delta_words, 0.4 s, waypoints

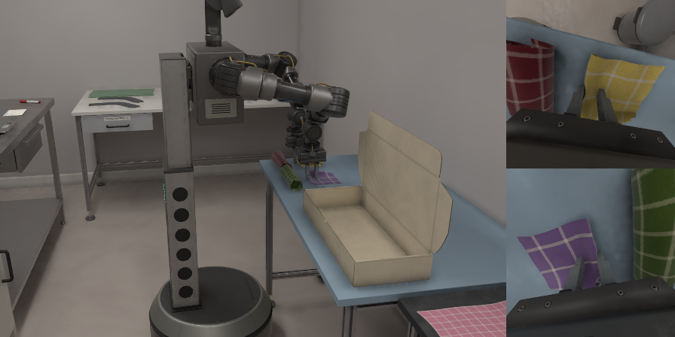R 246 762 2011, 4 100 6, -99 5 -16, 25. L 209 762 2227, 6 100 -5, 99 -5 16, 24. Base. Camera 776, 0 34 94, 100 1 0

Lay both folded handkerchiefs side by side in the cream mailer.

R right 5 down 1 away 1 tipaway 0 close 8 L right 4 away 1 tipaway 0 close 8 B500500500
